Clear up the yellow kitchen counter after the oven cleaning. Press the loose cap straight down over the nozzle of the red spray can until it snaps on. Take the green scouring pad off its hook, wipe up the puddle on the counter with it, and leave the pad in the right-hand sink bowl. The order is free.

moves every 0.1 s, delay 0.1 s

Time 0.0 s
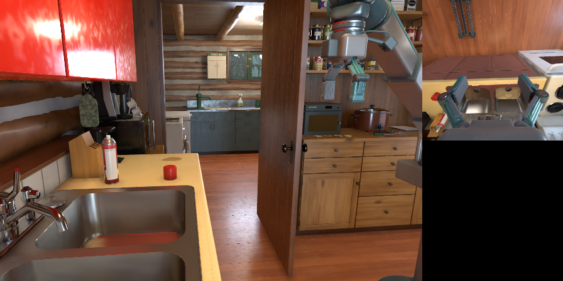C512 R571509398500600500508500400096e590463411

hold
B503500496
B511500486
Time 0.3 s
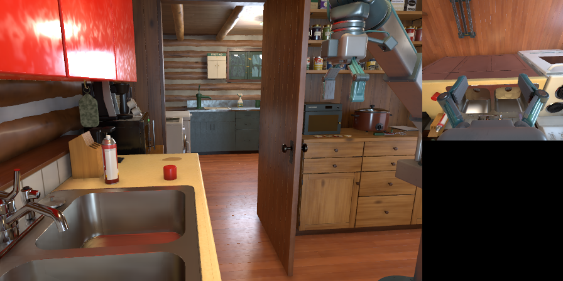C512 R570509398500600500508500400096e589463411

B523500473
B535501459
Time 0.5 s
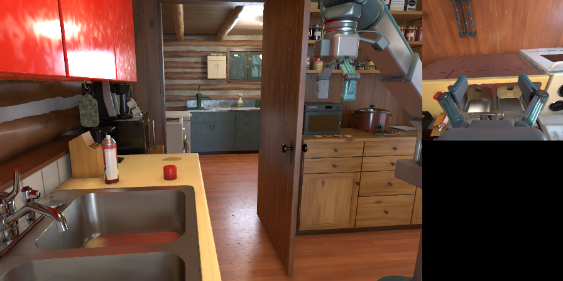C512 R566509402499600500506500400096e586463413

B546502447
B554503437
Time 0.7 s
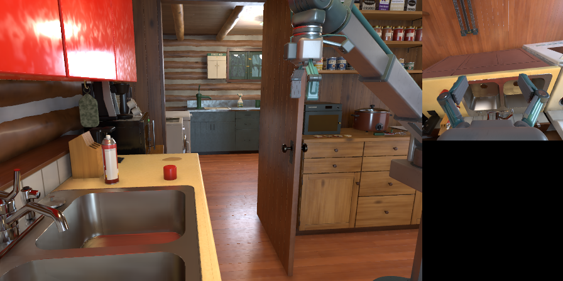C512 R550509414499600500499500400096e574463422

B560507429
B563511424
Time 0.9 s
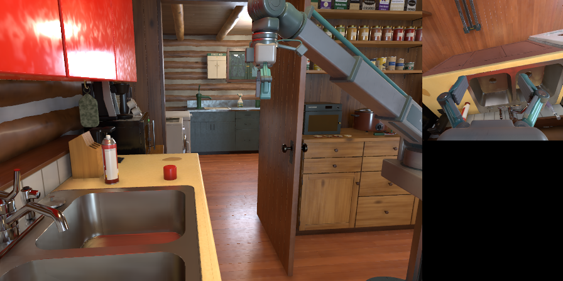C512 R528509434500600500489500401096e554463438

B565514423
B563517424
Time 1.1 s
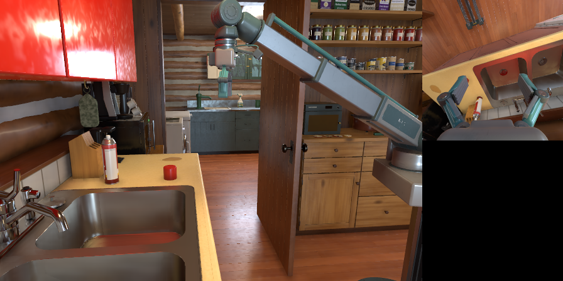C512 R500510463500600500475500403096e522463469

B559520427
B552522433
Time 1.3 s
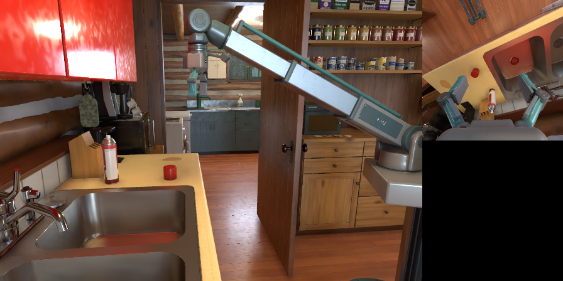C512 R481510486500600500465500406096e504463490

B544521442
B535518453
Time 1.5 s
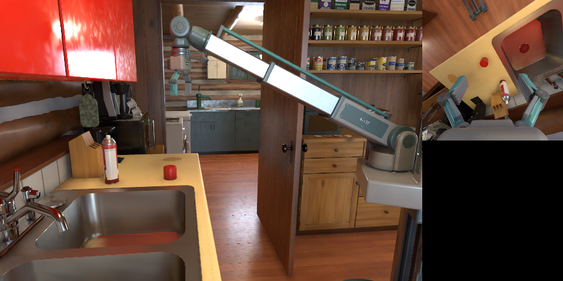C512 R471510501500600500458500409096e497463499

B525514466
B514509479
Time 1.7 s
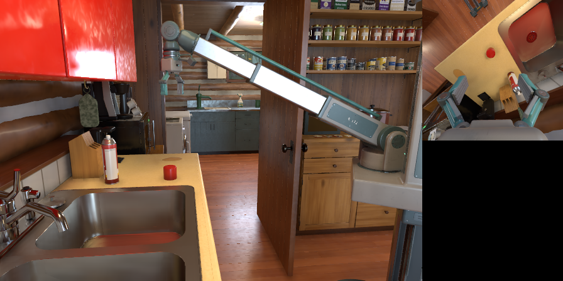C512 R462510516500600500453500412096e487463514

hold
hold
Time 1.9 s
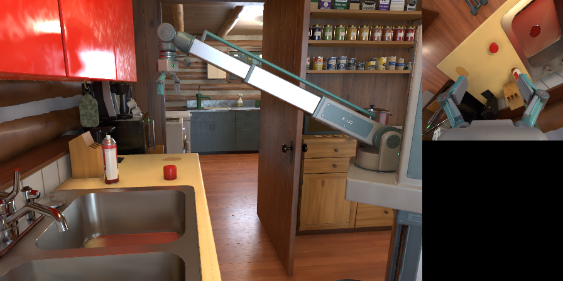C512 R459510521500600500450500413096e483463521

hold
hold
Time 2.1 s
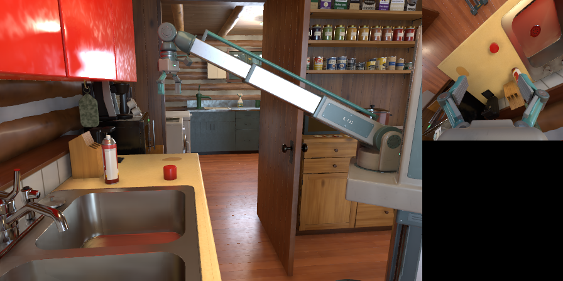C512 R461509521500600500451500413096e483463521

hold
hold
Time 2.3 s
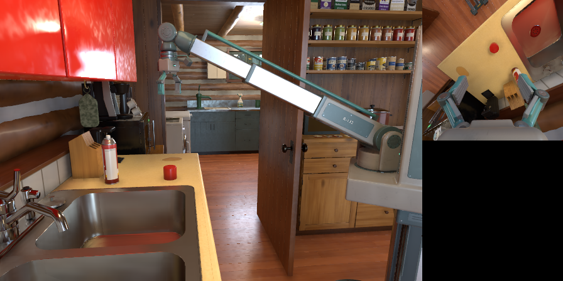C512 R460510521500600500451500413096e483463521

R501514502494508498500
R502529504487516496496
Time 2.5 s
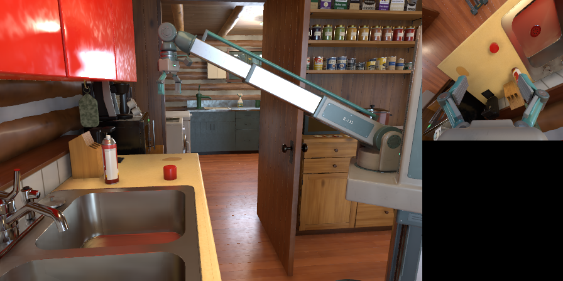C512 R460509521500600500450500413096e483463521

R503545507480524493500
R503554509476529492493
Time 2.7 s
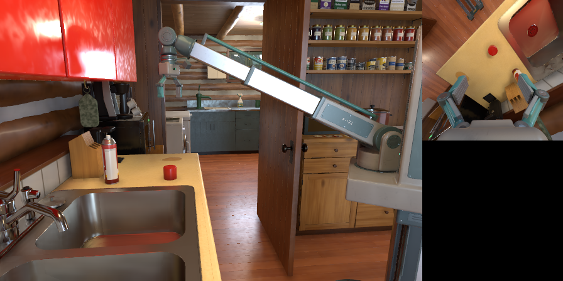C512 R461517521502599489439493421094e482470527

R504558509474532491500
R503560509473533491500
